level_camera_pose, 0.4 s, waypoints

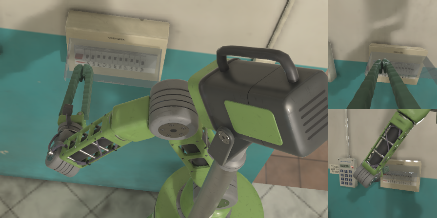R -98 1323 896, 7 17 98, 97 -22 -4, 0. Camera 2724, 9 86 51, 99 -11 0
R476831474507517598597478496000

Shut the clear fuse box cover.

R476848477507518598597478497000
